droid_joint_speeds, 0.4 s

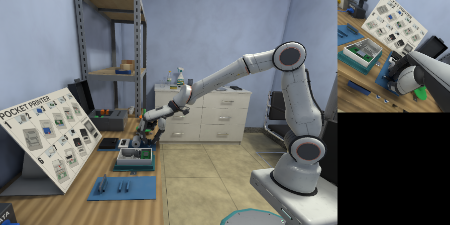R joints 35 15 108 50 27 -80, 645 -288 31, 18 -2 -98, 97 -14 18, 17, tips 21 48 177, 34 86 178, 9 86 178, -14 57 94, -30 56 84. Torso joints 329. Camera 741 499 426, -22 -93 -30, -98 22 4

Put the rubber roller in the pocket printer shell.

[0.00, 0.01, 0.00, 0.03, -0.01, -0.02, 0.95, 0.000, 0.015, 0.000, 0.000, -0.011, 0.000, 0.000, -0.011, 0.000, 0.000, 0.000, 0.000, 0.000, 0.000, 0.000, 0.000]
